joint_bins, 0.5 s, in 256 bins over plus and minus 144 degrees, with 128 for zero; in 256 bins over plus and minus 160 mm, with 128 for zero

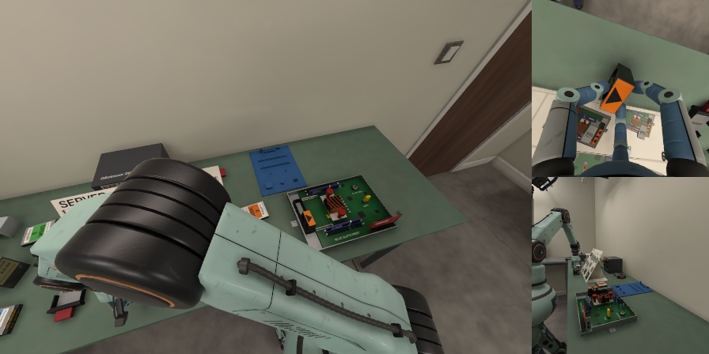R joints -64 44 89 -8 44 -6, 232 509 54, 0 0 -100, 25 97 0, 35, tips 0 -26 147, 21 13 147, -21 13 147. Torso joints 300. Base. Camera 43 190 695, 59 -17 -79, -27 -96 0

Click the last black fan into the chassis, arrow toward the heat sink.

128 128 128 128 128 128 24 128 138 124 116 121 123 139 122 123 128 128 128 128
